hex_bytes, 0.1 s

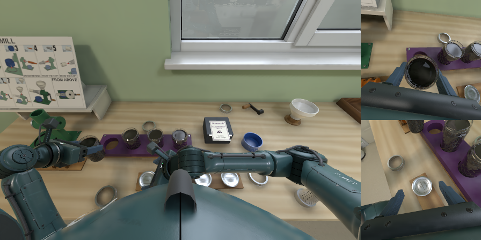R -100 478 187, -60 78 17, 27 0 96, 86. L -335 438 279, 19 73 66, 96 0 -28, 67. Base. Head 0 47. Camera 563, 0 73 68, 100 0 0

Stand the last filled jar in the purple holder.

8008008008008008003898807FB8757F78107F87BA800800800800800
